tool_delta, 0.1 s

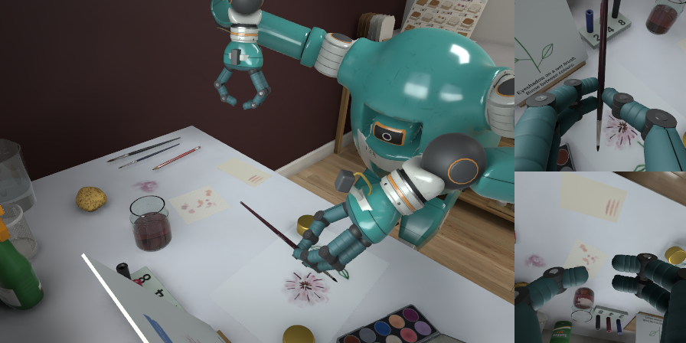R -35 326 784, -5 99 -12, 92 0 -39, 22, tips 0 -20 130, 12 19 130, -12 19 131. L 79 389 384, -74 68 -1, -2 -1 100, 1, tips 0 10 145, 12 -9 147, -12 -9 146. Base. Camera 536, 1 54 84, 100 -1 0

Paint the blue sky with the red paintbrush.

R500500500500500500501t500500500i500500500m500500500 L455476492503488497499t500486494i500512495m500512494 B500500500
